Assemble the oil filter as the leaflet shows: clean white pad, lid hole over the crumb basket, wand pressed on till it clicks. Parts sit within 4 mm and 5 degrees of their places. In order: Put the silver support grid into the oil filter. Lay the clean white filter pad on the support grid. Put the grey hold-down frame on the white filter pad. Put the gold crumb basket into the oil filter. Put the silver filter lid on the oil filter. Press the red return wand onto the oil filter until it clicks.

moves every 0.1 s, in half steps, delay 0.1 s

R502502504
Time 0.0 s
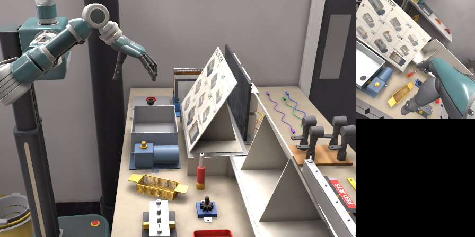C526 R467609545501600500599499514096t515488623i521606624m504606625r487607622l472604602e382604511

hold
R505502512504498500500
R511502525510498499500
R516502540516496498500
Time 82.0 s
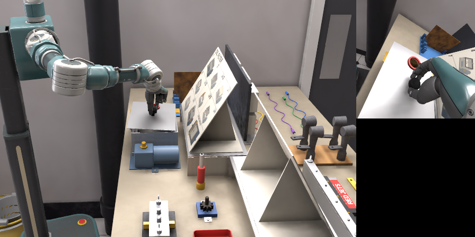C526 R476668606494600501520500598022t516529624i524565625m506568625r490543556l478542551e423603525

R512504501500500498500
R506506503501500494500
R500510502501500494500
R498512502501500494500
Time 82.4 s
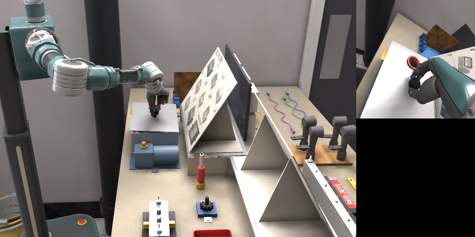C526 R477669606497600501520499598022t515529624i524565625m506568625r490543556l478542551e423603525

R498510504501502494500
R500504504
hold
hold
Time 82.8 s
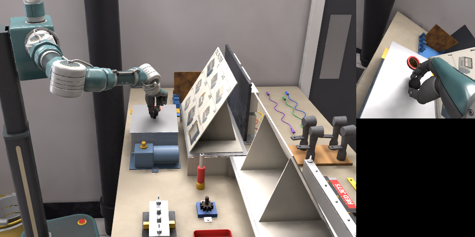C526 R476670606500600502521499598024t515528624i524565625m506569625r490543556l478542551e422604524

Rt502513496i498492498m500494498
Rt500501500i500499500m500499500
R502500502t500499500i500501500m500501500
R502498502t500499500i500502500m500502500
Rt500499500i500502500m500502500
R504496500t500498500i500503500m500503500
R506476497500504500500t500490500i500509500m500508500r500498504l500499502
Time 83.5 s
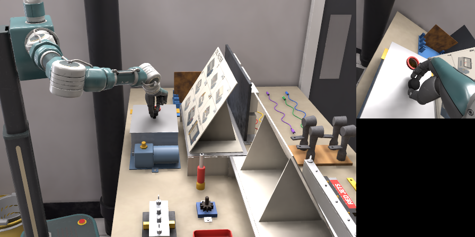C526 R476669606500600502521498598028t515526624i525568626m506571625r490543556l478542551e422604524

R511458487500512500500t500491500i499508500m500506500r500499504l501498505
R527462457500522502500m500503500r500498507l500499504
R542476426500528502500
R552486409500532502500r500500503l500500502
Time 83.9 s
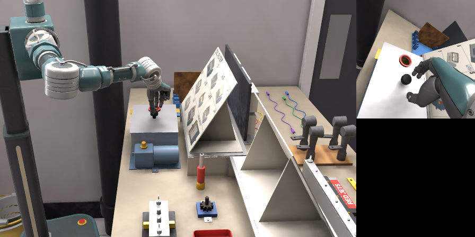C526 R482661597500600502535498594044t515517624i524576626m506577625r490541562l478540556e416605521

R554488407498532500500r500500502
R556488410498532500500r500500502
R554486411498532500500r500500502l501500502e467516490
R554486409498532500500r500500502e471516493
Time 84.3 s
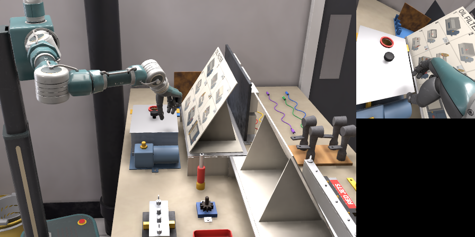C526 R493658577500600502556499583044t515517624i524576626m506576625r490541565l478540557e411607519

R554486409498534500500e479512494
R554488409500534500500r500499501l500500501
R554488409498532500500l500499501
R554486409498532502500
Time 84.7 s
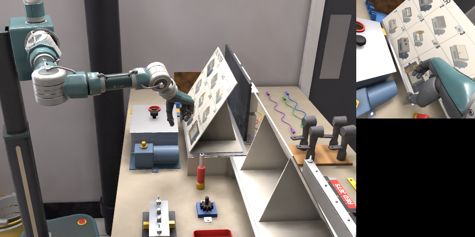C526 R506654554500600501577499564044t515517624i524576626m506576625r490540566l478539559e411607519

R556486410498532500500
R554488409498532500500
R554490411498532500500
R549510421498532500500
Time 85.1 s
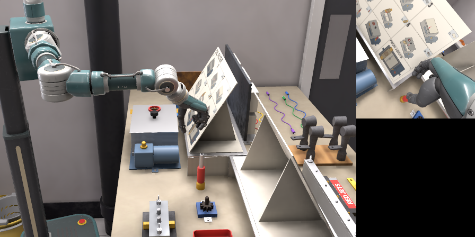C526 R516651536500600501588500547044t515517624i524576626m506576625r490540566l478539559e416605521

R539534436498528500500
R524552464498520500500
R509556489498510500500
R502536502498504500500
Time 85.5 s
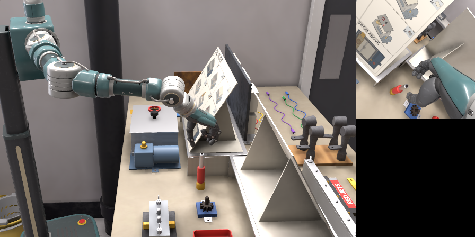C526 R521661527499600501594500533044t515517624i524576626m506576625r490540566l478539559e420604523

R502514504
hold
hold
R502502502
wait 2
R502500502
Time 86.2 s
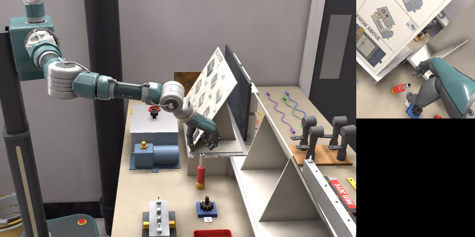C526 R521662527499600500595500533044t515517624i524576626m506576625r490540566l478539559e420604523

hold
hold
hold
R502534502
R502570502
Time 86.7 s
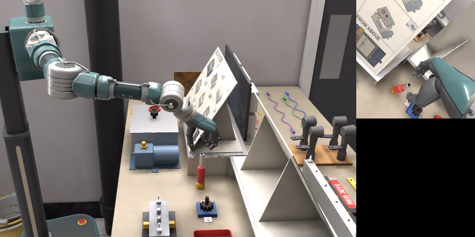C526 R521666527499600500595500533044t515517624i524576626m506576625r490540566l478539559e420605523

R502596502
R504600502
R502586502
R502564500498500498500
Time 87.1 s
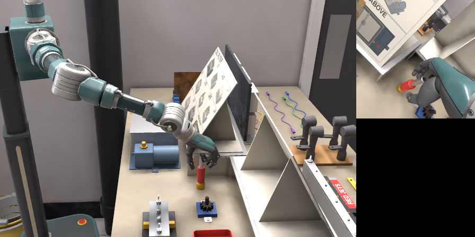C526 R521684527499600501594501533044t515517624i524576626m506576625r490540566l478539559e425607526

R500534500
R500512502
hold
hold
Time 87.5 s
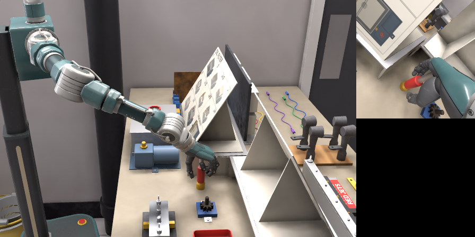C526 R521688527500600500595500533044t515517624i524576626m506576625r490540566l478539559e426608527

hold
hold
R502502504
hold
R502502504
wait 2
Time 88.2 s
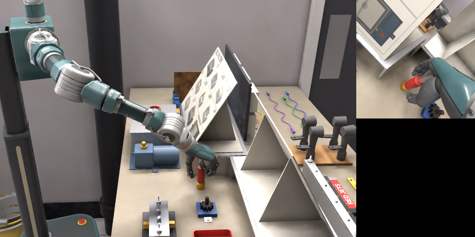C526 R521688527500600500595500533044t515517624i524576626m506576625r490540566l478539559e426608527

hold
Rt500504500i500496500m500496500
Rt500505500i500495500m500495500
Ri500495500m500495500
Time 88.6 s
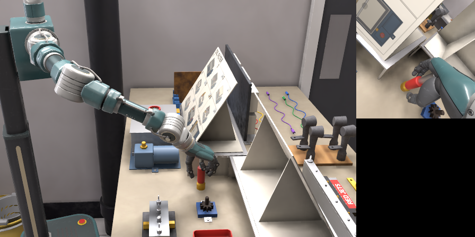C526 R521688527500600500595500533041t515519624i524574626m506574625r490540566l478539559e426608527

Rt500504500i500495500m500495500
Rt500503500i500495500m500495500
Rt500503500i500494500m500495500
Rt500504500i500494500m500495500
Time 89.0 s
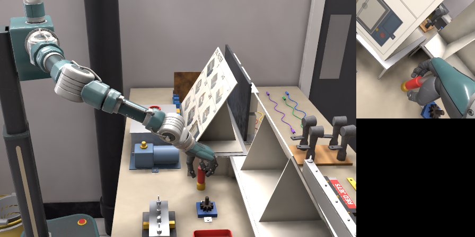C526 R521688527500600500595500533029t515524624i524567626m506568625r490540566l478539559e426608527

Rt500504500i500494500m500495500
Rt500504500i500494500m500495500
Rt500504500i500494500m500495500
Rt500505499i499497499m500497499
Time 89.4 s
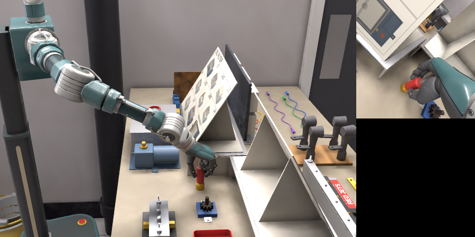C526 R521688527500600500595500533021t515526625i524561626m506563626r490540566l478539559e426608527

Rt501514496i499494497m500494497r500500497l501501498
Rt502522493i498491496m500491495
Rt502522493i498490496m499490495r500500497l501501497
R504492504t502522493i498488496m499488495r500500497
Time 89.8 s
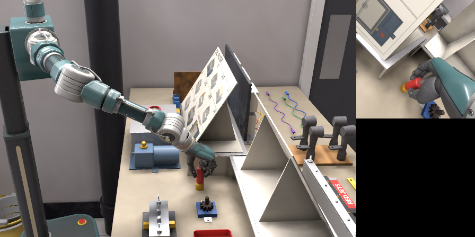C526 R521688527500600500595500533018t515528624i524560625m507563625r490540564l479540558e426608527

R504464504500498500500r500500497l501500498
R500434504500494500500r500500497l500500498
R493410509500490500500m500489496r500500497l500500498
R480408520500486502500
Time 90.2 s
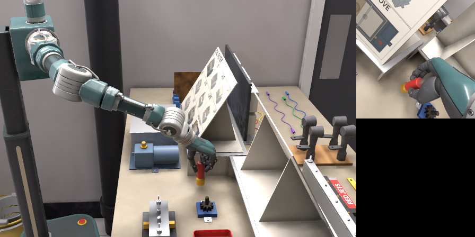C526 R521678528500600500594500535017t515528624i524559625m506562625r490540561l479540555e422606524

R454428537500482502500t502523493i498490497r500501497l500501498
R432454553500480500500
R419474562502478500500
R414484567502478500500t502522493i498489496m500488495r500501498l500501498e412530474
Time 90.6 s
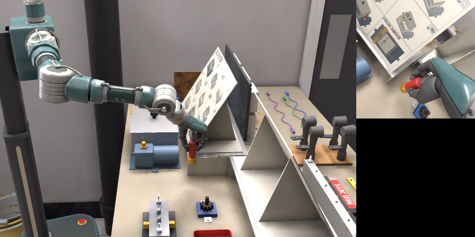C526 R510664536500600500588500547017t515529624i524560626m506562626r490541558l478541553e408607518

R414490569500478502500e414532479
R414492569500476502500e423532486
R414490569502476502500r500502499
R414492569502476502500
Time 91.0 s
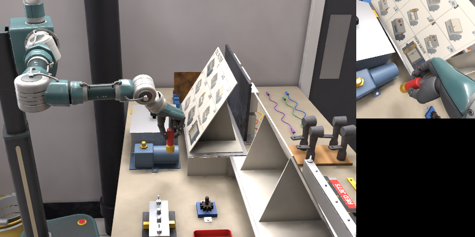C526 R491661549500600499579500561017t515529624i524560625m507562626r490541556l478542551e394612515

R414492567502478502500
R421496562502480500500
R442508548502484500500
R465518530500488502500
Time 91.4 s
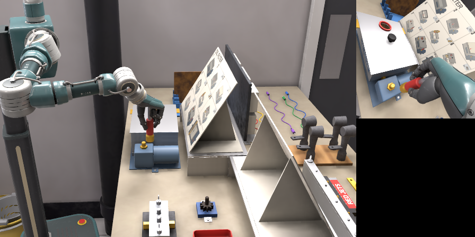C526 R472660562501600500568499573017t515529624i524560625m507562626r490543556l478542551e383615514

R486514517
hold
R502502504
hold
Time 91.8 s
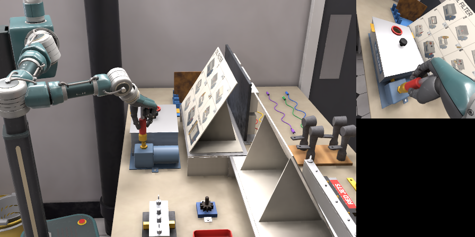C526 R470661564500600500566500575017t515529624i524560625m507562626r490543556l478542551e382615514

hold
R504506502500500498500
R504510500500500496500
R502510500t503522492m499488494e472514501
R502510502e478514502
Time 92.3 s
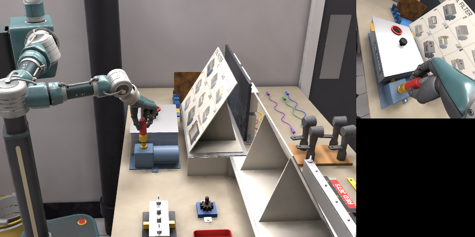C526 R470663563502600500566499575017t515529624i524560625m507562626r490543556l478542551e382615514

R502512504
R504514504
R504516504
R502516502
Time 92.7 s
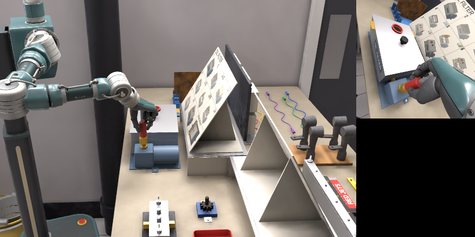C526 R470665564502600500566499575017t515529624i524560625m507562625r490543556l478542551e382616514

R502512502
hold
hold
hold
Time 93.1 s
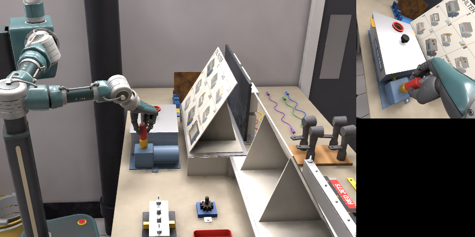C526 R470667564502600500566499575017t515529624i524560625m507562625r490543556l478542551e382615514

R502510504
R502520504
R502526502
R500530502498500500500
R500536500
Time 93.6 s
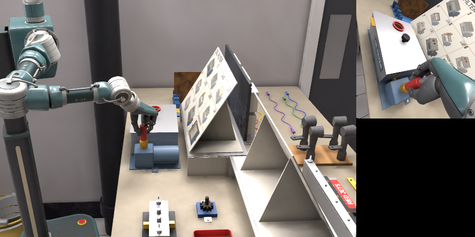C526 R470669564503600500566498575017t515528624i524559625m507562625r490543556l478542551e382615514

R500540500t502522493m499490496
R500536500
R500538498
R500538498
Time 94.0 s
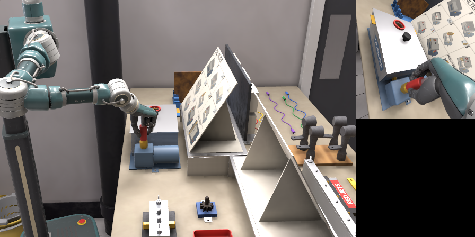C526 R470670564504600500566498575017t516527624i524558625m506561623r490543556l478542551e383615514

hold
hold
R500524498
R500510498e470512501
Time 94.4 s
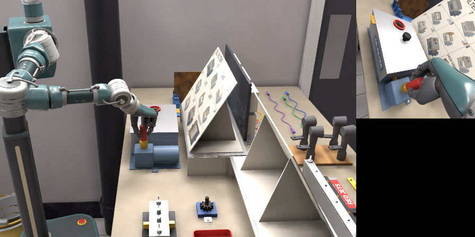C526 R470670564503600500566498575017t516527624i524558625m506561624r490543556l478542551e383615514

R500502498
R500494500
R500494500500500500500
hold
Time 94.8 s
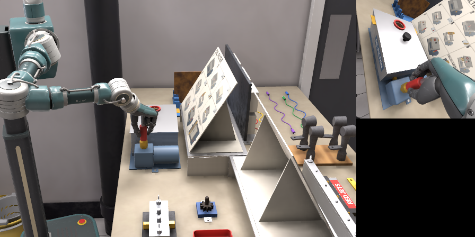C526 R470670564502600500566499575017t517528624i524559625m506561624r490543556l478542551e382616514

hold
R502494502t500516495i498492497m500492497
Rt500506499i499497499m500497499
R502492502t500499500i500501500m500501500
R502492502t500499500i500501500
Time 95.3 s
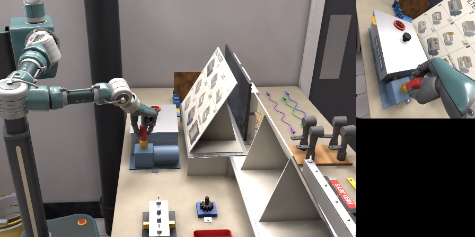C526 R470669564502600500566499575019t517528624i525560626m506563625r490543556l478542551e382615514

R502494502t500498500i500501500m500501500
R502494502t500497499i500502499m500501499
R502474502t500495500i500507499m500505499r500499501l500499501
R502450502t499490500i499516499m500512499r500499502
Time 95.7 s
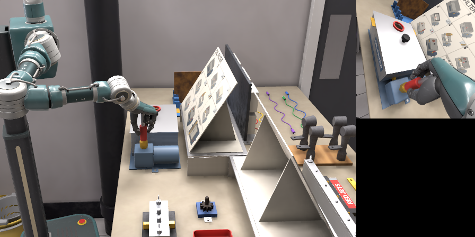C526 R470666564502600500566499575025t517524624i525564625m506566625r490543556l478542551e382615514

R502426504t499486501i499520500m500517500r500498506l501498505e486512502
R500408504t499489501i499514501m500513501r500499504l501499503
R488406499t499494500l501499506
R473418493i500501500r500498503
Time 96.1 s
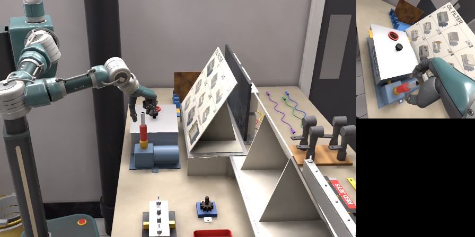C526 R469647563503600500566499575055t515512625i524582626m506582625r490541561l479540555e382616514

R459446488r500498503l500499504
R455474487r500499503l500500502e445526506
R473492493r500500502l500500501
hold
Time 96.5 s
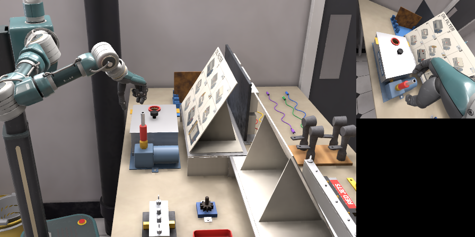C526 R460639560503600500566498575056t515512624i524582625m506582625r490539564l478539559e376618515

R504502502r500501502
hold
hold
hold
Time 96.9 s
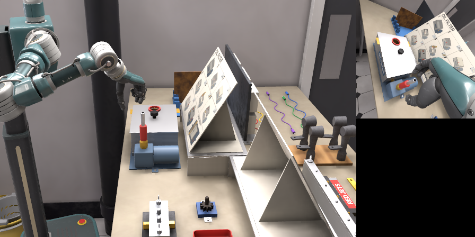C526 R460639560502600500566499575056t515512624i524582625m506582625r490540566l478539559e376618515

hold
hold
hold
hold
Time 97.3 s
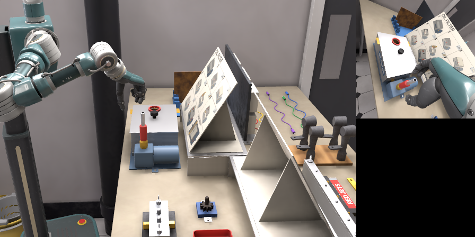C526 R460639560502600500566499575056t515512624i524582625m506582625r490540566l478539559e376618515

hold
hold
hold
hold
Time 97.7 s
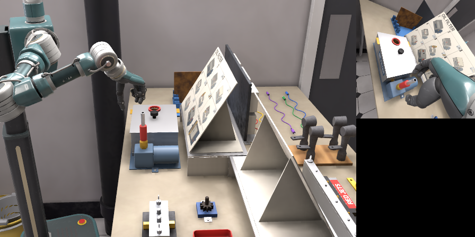C526 R460639560502600500566499575056t515512624i524582625m506582625r490540566l478539559e376618515

done
